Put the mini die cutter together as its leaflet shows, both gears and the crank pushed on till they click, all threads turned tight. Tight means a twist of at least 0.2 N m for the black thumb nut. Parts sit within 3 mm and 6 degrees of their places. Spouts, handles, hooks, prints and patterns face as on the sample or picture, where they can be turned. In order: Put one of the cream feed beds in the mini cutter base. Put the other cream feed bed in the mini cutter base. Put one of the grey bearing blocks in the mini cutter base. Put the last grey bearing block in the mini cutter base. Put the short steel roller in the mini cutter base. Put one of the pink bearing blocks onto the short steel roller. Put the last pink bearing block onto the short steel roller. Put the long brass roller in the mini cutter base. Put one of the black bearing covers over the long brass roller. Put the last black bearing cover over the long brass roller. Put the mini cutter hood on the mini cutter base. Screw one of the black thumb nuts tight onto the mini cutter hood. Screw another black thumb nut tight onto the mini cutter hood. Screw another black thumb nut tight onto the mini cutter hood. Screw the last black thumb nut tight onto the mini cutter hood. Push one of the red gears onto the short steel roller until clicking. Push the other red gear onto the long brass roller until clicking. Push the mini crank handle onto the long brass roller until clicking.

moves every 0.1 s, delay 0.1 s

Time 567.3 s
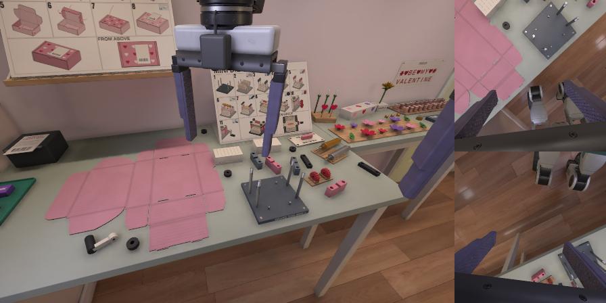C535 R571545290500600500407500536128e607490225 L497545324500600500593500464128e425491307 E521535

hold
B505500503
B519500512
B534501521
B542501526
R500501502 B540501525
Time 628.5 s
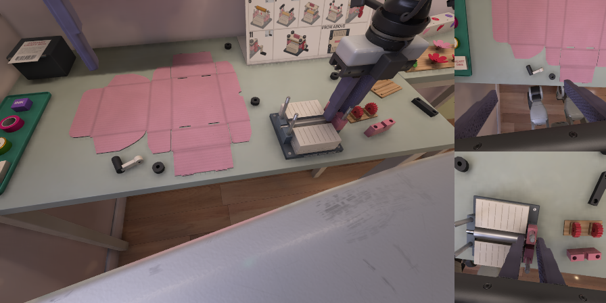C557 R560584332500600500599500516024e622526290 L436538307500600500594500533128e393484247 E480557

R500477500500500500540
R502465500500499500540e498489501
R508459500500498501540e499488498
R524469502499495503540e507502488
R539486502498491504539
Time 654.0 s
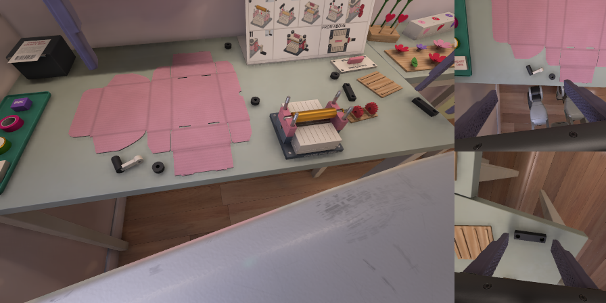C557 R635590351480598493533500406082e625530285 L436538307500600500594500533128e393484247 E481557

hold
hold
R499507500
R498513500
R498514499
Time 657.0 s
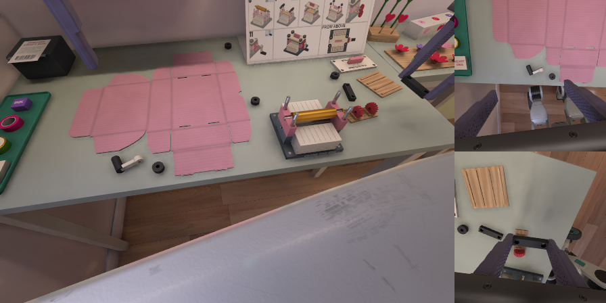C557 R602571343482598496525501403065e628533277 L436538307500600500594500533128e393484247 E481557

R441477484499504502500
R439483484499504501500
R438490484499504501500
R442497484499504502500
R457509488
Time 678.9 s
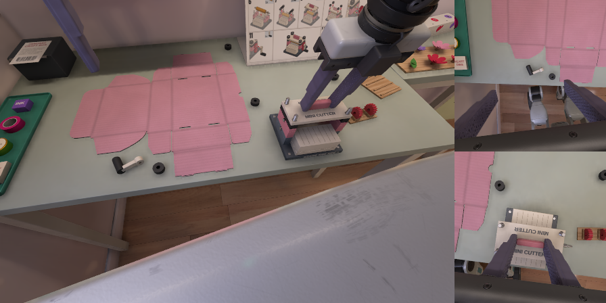C557 R546573330497598521599500516060e618523295 L436539307500600500594500533128e393485247 E480557

hold
hold
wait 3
R500490500 L489500504500497500500
R498479499500499500483 L475501508500492500500
R489478497499493499500 L459504513500488500500
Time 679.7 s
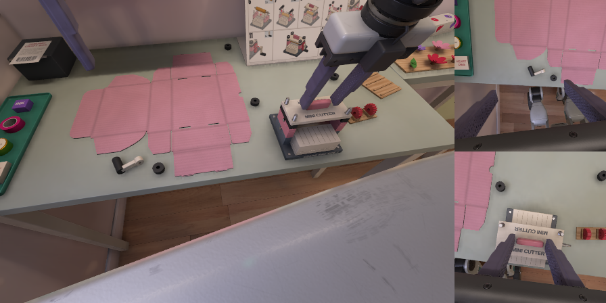C557 R546570330497598520599500516058e618522295 L433539308500600500593500536128e392485247 E480557

R478483494499485497500 L447506518500484500500
R462493489498474494500e470477527 L440508521500482500500e491510499
R447502484498465493500e457475534 L437509522500481500500e494509502
R440509481497460493500e448479536 L439509521500482501500
R438514481496458494500e442486534 L445509519500483501500
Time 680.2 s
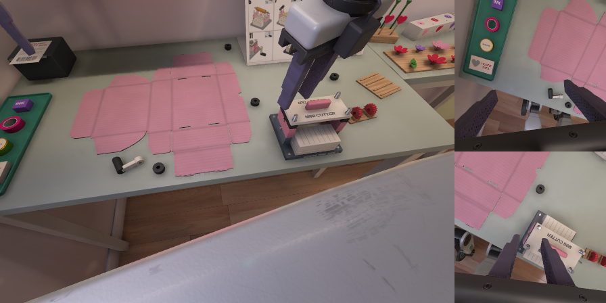C557 R526566324498599516581492557041e605512307 L402543319501600499577499564128e387491247 E480557

R439520481496459495500 L460507515501488501500
R440525482497460496500 L474505509501492501500
R441526482497461497500 L488503505
R441525482496462497500 L497501502
R440524482496462498500e437510509
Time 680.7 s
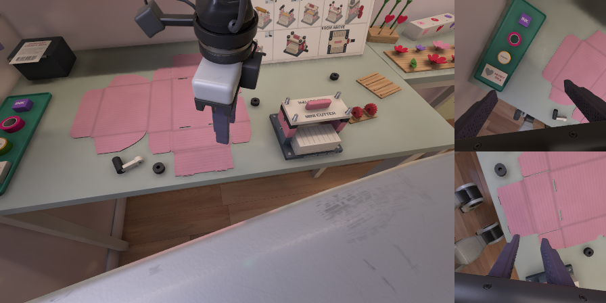C557 R493577314500600508518492598041e571510323 L386546324501600500565500576128e387495251 E481557

R440523483497462499500e440514504
R443521484497464500500e443517499
R449519485497468500500e450516495
R462515490498476500500
R476511494498485501500
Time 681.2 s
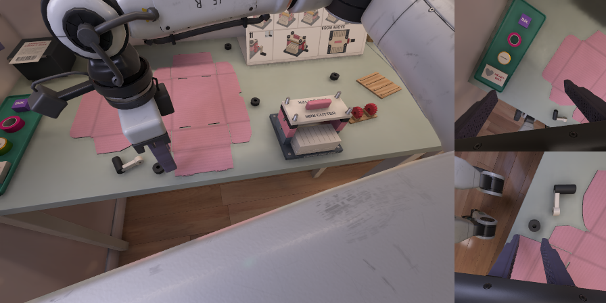C557 R463589305501600501454500589041e537517325 L386546324500600500565500576128e387494251 E480557

R488505498499493501500
R496501500500498501500
hold
hold
hold
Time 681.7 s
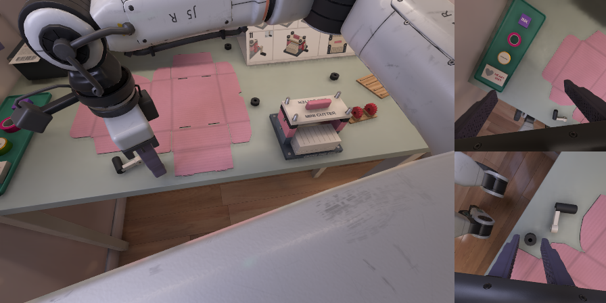C557 R459591304500600500445500584041e531519323 L386546324500600500565500576128e387494251 E481557

hold
hold
R501500501
hold
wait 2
R499506499
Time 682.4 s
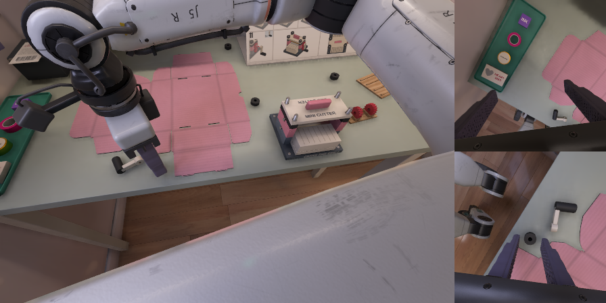C557 R459590304500600500445500584041e532519323 L386546324500600500565500576128e387495251 E480557

R499512499
R500514500
R500512500
hold
R500502500
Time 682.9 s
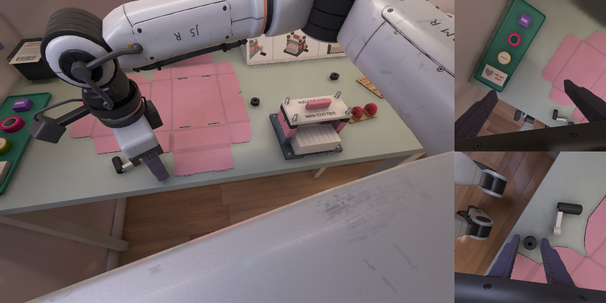C557 R459596304500600500445500584041e531522324 L386546324500600500565500576128e387494251 E480557

R500500500500500500460
hold
hold
hold
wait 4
R500493500
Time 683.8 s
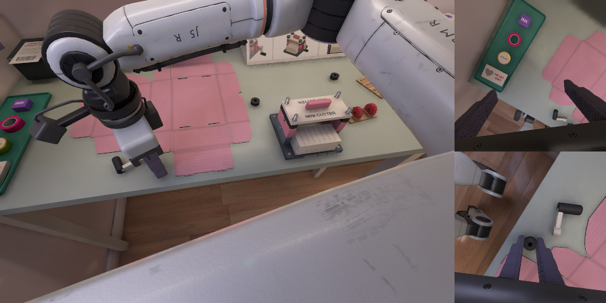C557 R459596304500600500445500584023e531522324 L386546324500600500565500576128e387495251 E480557

R502485500500499500500
R510483503500492500500
R522484505500484500500
R534480508500475500500
R544474510500468499500
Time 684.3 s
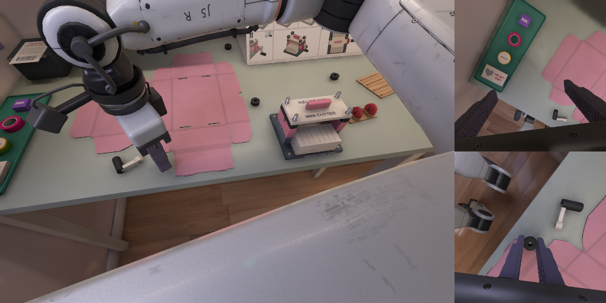C557 R464590305500600500435500576023e536519325 L386546324500600500565500576128e387494251 E481557

R550471512500464499500
R552471513499462498500
R553473513499460498500
R553476512500459499500
R553482512500459499500e551502491
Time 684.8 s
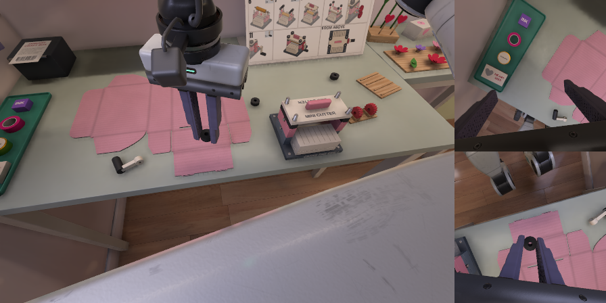C557 R490574311500600500402500518023e563516326 L386546324500600500565500576128e387495251 E480557

R553487513500460499500e550504487
R553491513500460499500
R553492512500460499500
R548494511500463498500e542502478
R540496510500469498500e534499479
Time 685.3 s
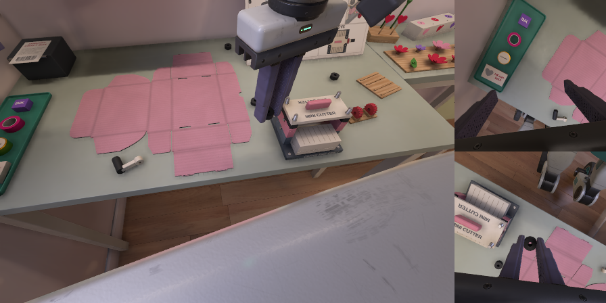C557 R519567318499600500417499445023e592521318 L386546324500600500565500576128e387495251 E481557

R527500507499479499500e523503485
R516505503499488499500
R507508501500495499500
R502507501
R500504501
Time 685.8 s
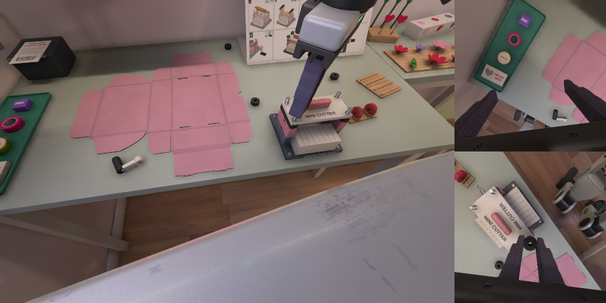C557 R532568321500600500441500419023e603522311 L386546324500600500565500576128e387495251 E480557

hold
hold
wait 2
R500501500500499501500
R500503500
R500505500
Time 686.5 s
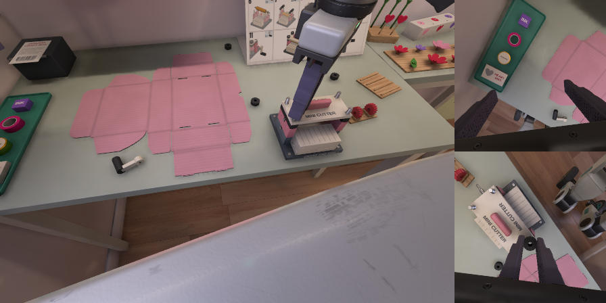C557 R532569321500600500441500419023e604522311 L386546324500600500565500576128e387494251 E481557

R500507499
R500508499
R500507500
hold
R500501500
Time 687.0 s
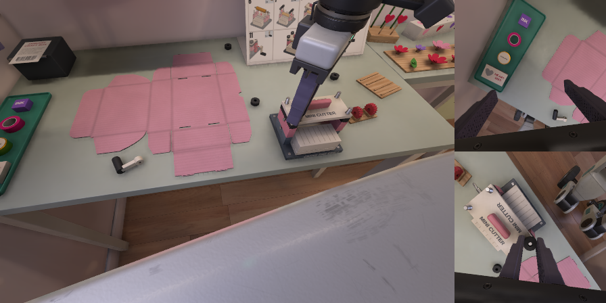C557 R532573321500600500442500419023e604524310 L386546324500600500565500576128e387494251 E480557

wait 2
R500501500500523500500
R500501500500547500500
R500501500499555500500
R500501500499555500500e502495498
R500501500500556500500
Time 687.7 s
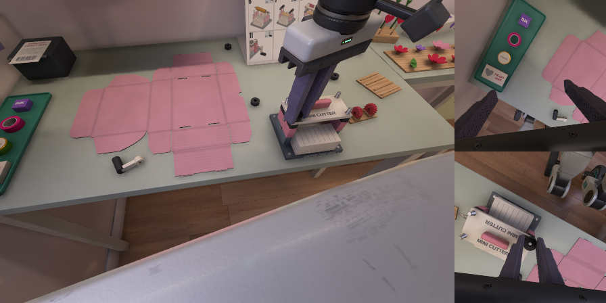C557 R532573321500600500408500462023e604524310 L386546324500600500565500576128e387495251 E480557

R500501500500556500500
R500501500500555500500
R500501500500555500500e502495498
R500501500500555501500
R500501500500556501500
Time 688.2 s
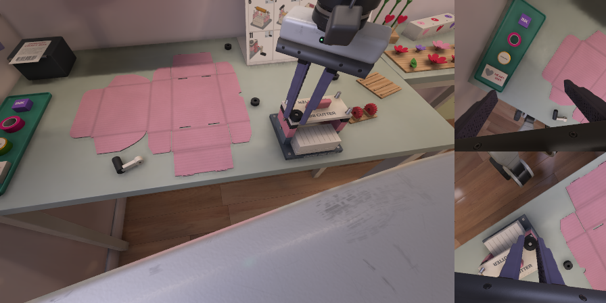C557 R532573321500600500421500561023e605521310 L386546324500600500565500576128e387495251 E480557

R501500500499556500500
R501500500499555500500e501495498
R501500500500555500500
R501500500500555500500
R501500500499555500500
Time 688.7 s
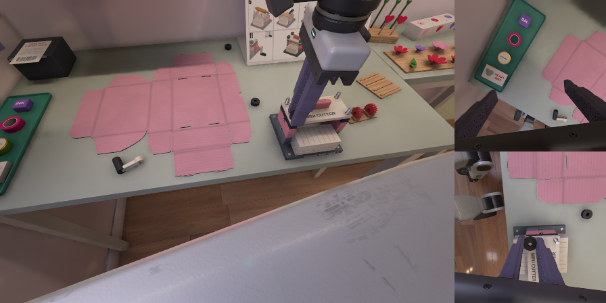C557 R532573321500600500514500599023e605519309 L386546324500600500565500576128e387495251 E481557

R501500500499556500500e501495498
R501500499499556501500
R501500499500555501500
R500500499499555500500
R500500499499555500500e501495498
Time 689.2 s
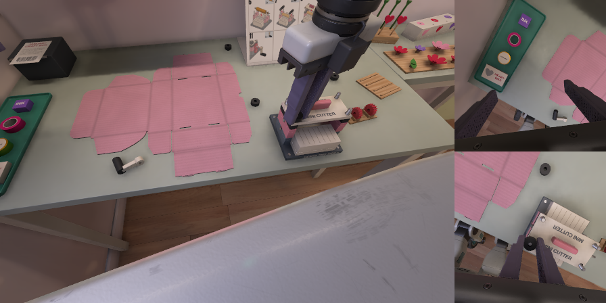C557 R532573321500600501593500537023e606518308 L386546324500600500565500576128e387495251 E481557

R500500499499555500500
R500500499499555500500
R500500499500556501500
R500500499500556500500e501495498
R500500499499555500500
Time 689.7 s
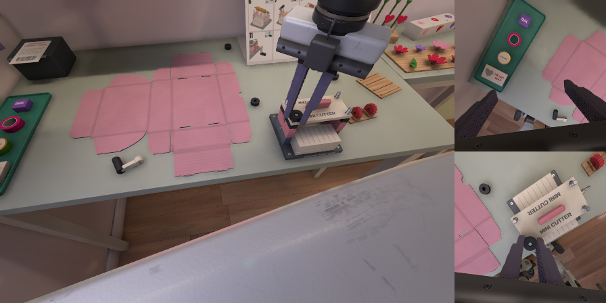C557 R532573321500600500578500438023e606516307 L386546324500600500565500576128e387495251 E480557

R500500499499551501500
R500500499500532500500
R500500500500511500500
hold
hold
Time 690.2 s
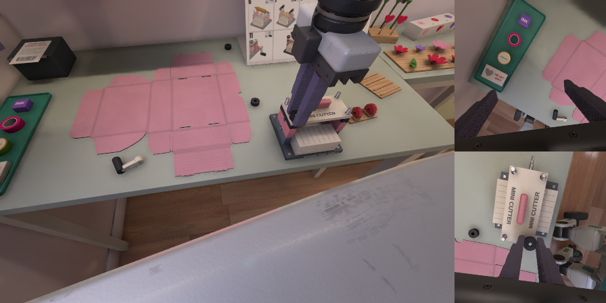C557 R532573321500600500519500402023e606514307 L386546324500600500565500576128e387495251 E480557

R500500500500500500510
R500500500500500500509
hold
hold
R500500500500487500500
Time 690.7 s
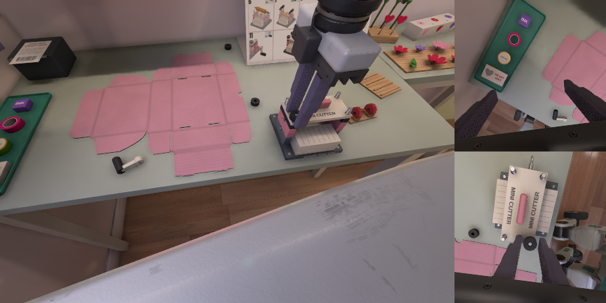C557 R532573321500600500519501402032e606514307 L386546324500600500565500576128e387495251 E481557

R500500500500463500500e500500500
R500500500500446500500
R500500500500442500500
R500500500500441500500
R499500500500441500500e500502501
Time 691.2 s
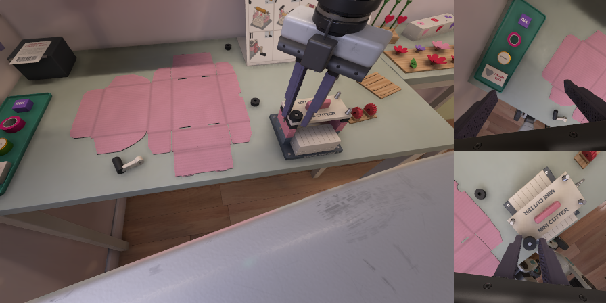C557 R532573321500600500585500447032e606516307 L386546324500600500565500576128e387495251 E481557

R500500500501441500500
R500499500501441500500
R500500500500441500500
R500500500500441500500e500503501
R500500500500441500500
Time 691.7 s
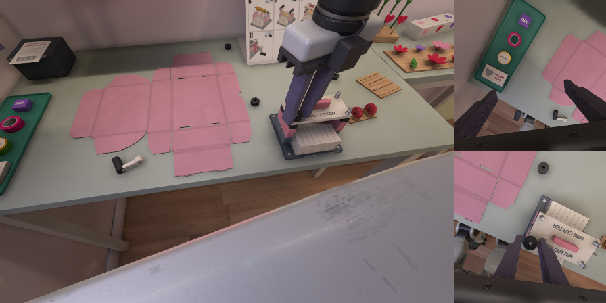C557 R532573321500600500585500553032e605518308 L386546324500600500565500576128e387495251 E480557

R500500500500441500500
R500501500500441500500e500504501
R500500500500441500500
R500500500500441500500
R500500500500441500500e500503501
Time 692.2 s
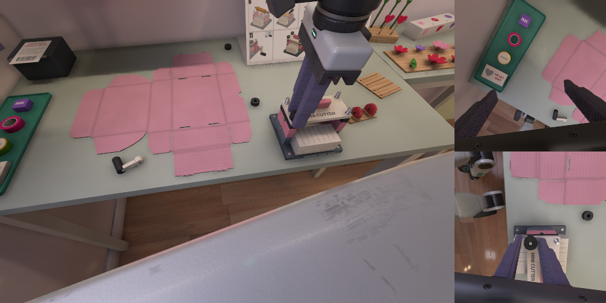C557 R532573321500600500489500599032e605520309 L386546324500600500565500576128e387495251 E480557

R500500500500441500500
R500500500500441500500
R500500500500441500500e499502501
R500500500501441500500
R500500500501441500500
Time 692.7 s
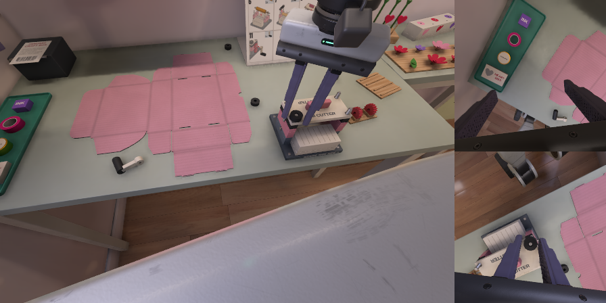C557 R532573321500600500406500533032e605522310 L386546324500600500565500576128e387495251 E480557

R500500500500441500500
R500500500500454500468e498502501
R500500500500478500500
R500500500
hold
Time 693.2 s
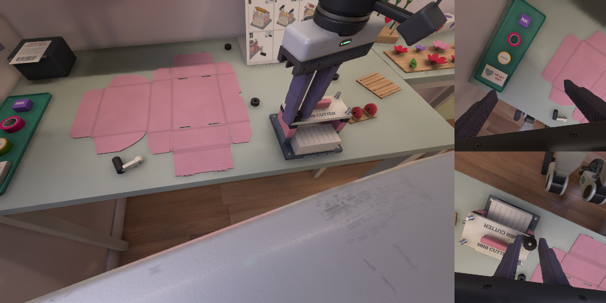C557 R532573321499600500409499459032e605524310 L386546324500600500565500576128e387495251 E481557

hold
hold
R500500500500513500500
R500500500500537500500
R500500500500554500500e500495499
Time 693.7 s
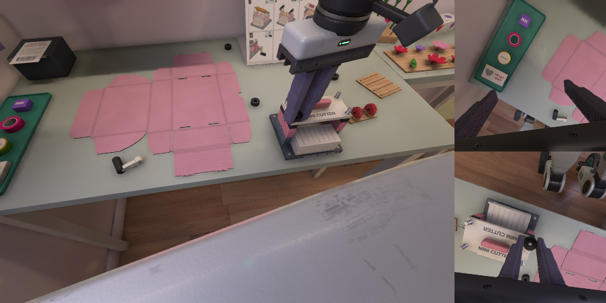C557 R532573321499600500403499474024e605524310 L386546324500600500565500576128e387495251 E480557

R500500500499559500500
R500500500499559500500
R500500500499559500500e501494498
R500500500500559500500
R500500500500559500500
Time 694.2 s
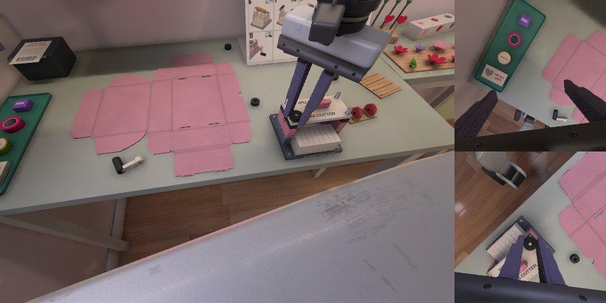C557 R532573321500600500434500575024e605521309 L386546324500600500565500576128e387495251 E480557

R501500500500559500500
R501500500500559500500
R501500500500559500500e501494498
R500500500499559500500
R500500500499559501500
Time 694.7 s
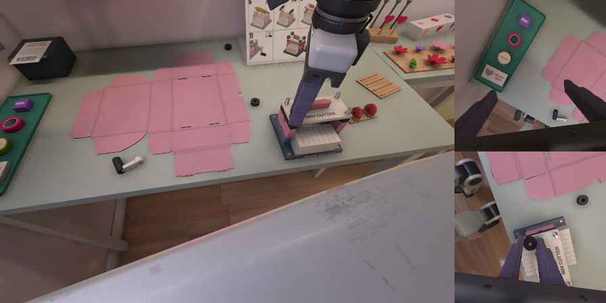C557 R532574321500600500538500592024e605520309 L387546324500600500565500576128e387495251 E481557

R500500500500559501500
R501500499499559500500e500495498
R500500499499559500500
R500500499499559500500
R500500499499559501500e500496498
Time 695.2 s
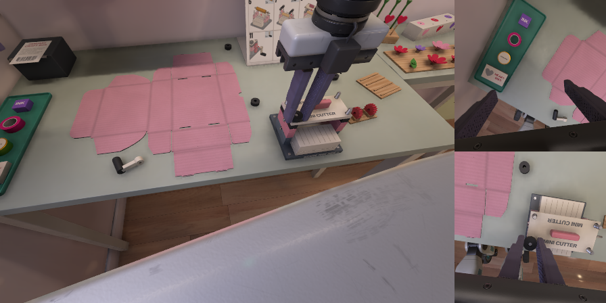C557 R532573321500600500600500506024e605517308 L386546324500600500565500576128e387495251 E481557

R500500499500559501500
R500500499500559501500
R500500499499559501500e501495497
R500500499499559501500
R500500500500546501500
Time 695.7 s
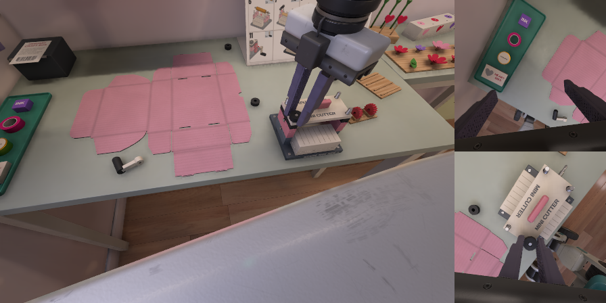C557 R532573321500600500548500412024e606515307 L386546324500600500565500576128e387495251 E481557

R500500500500522500500
R500500500500506500500
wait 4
R500500499
hold
hold
R500500499500500500510
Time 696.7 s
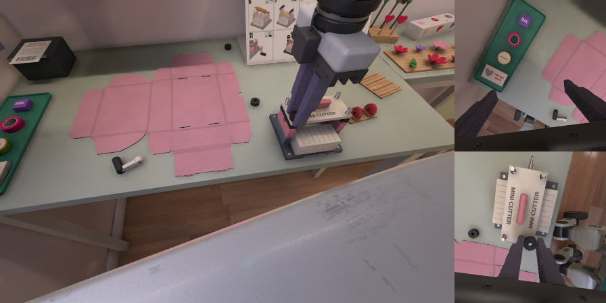C557 R532573321500600500519500402024e606514307 L386546324500600500565500576128e387495251 E480557

R500500499500500500508
hold
hold
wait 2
R500500500500486500500
R500500500500463500500
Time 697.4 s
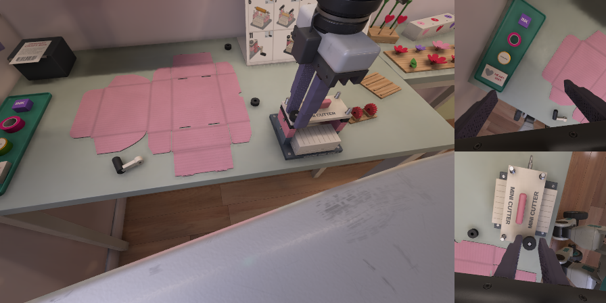C557 R532573321500600500519500402032e606514307 L386546324500600500565500576128e387495251 E480557

R500500500500447500500e500502501
R500500500500442500500
R500500500501441500500
R500501500501441500500
R500500500500441500500e500501500
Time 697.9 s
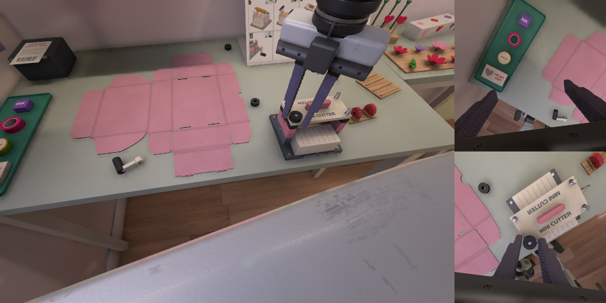C557 R532574321500600500590500456032e606517308 L386546324500600500565500576128e387495251 E480557

R500500500500441500500
R500500500500441500500
R500500500500441500500
R499500501500441500500
R500500500500441500500e500503501
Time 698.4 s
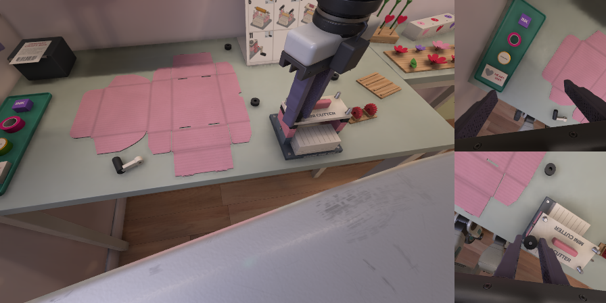C557 R532574321500600500578500562032e605518308 L386546324500600500565500576128e387495251 E480557

R500500500500441500500
R500500500500441500500
R500500500500441500500e499502501
R500500500500441500500
R500500500501441500500
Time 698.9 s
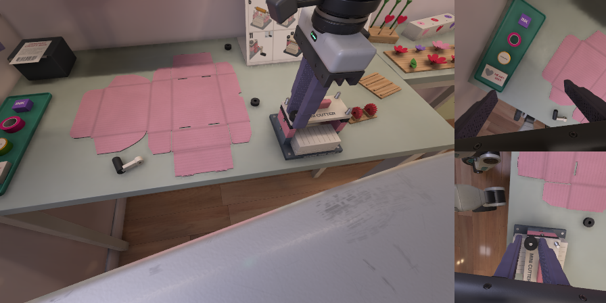C557 R532574321500600500478500598032e605520309 L386546324500600500565500576128e387495251 E480557

R500500500500441500500
R500500500500441500500e501502500
R500500500500441500500
R500500500500454500468
R500500500500478500500
